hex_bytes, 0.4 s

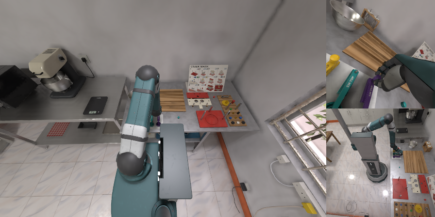R -46 845 580, 0 100 4, 19 -4 98, 9, tips 15 36 124, 24 61 125, 6 59 125. Base. Head -90 53. Camera 922, 0 80 60, 100 0 0

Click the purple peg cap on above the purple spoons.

7FF7F988A80380980BFFF800800800800800800800800800800800800800800
